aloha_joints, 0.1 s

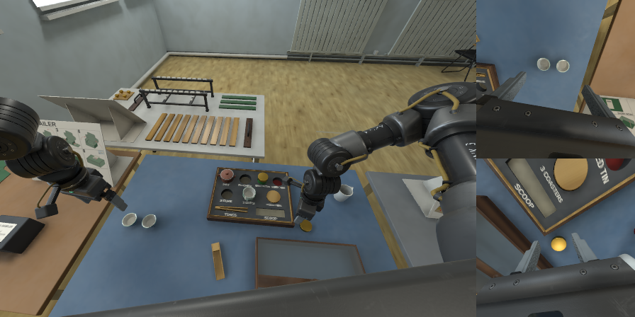R joints 92 38 -125 131 -62 -20 -60, 359 -263 86, 0 1 -100, 85 -52 0, 62. L joints 121 53 -131 131 -67 4 144, 399 359 223, 0 0 -100, 31 95 0, 110. Torso joints 801. Base. Camera 127 -9 693, 65 -7 -76, -11 -99 0
[2.120, 0.929, -2.288, 2.281, -1.165, 0.075, 2.506, 1.00, 1.606, 0.657, -2.183, 2.290, -1.079, -0.356, -1.056, 0.56, 0.801, 0.000, 0.000, 0.000]

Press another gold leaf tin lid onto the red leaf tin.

[2.121, 0.929, -2.288, 2.280, -1.165, 0.076, 2.505, 1.00, 1.522, 0.767, -2.166, 2.303, -1.097, -0.430, -1.082, 0.56, 0.801, 0.000, 0.000, 0.000]
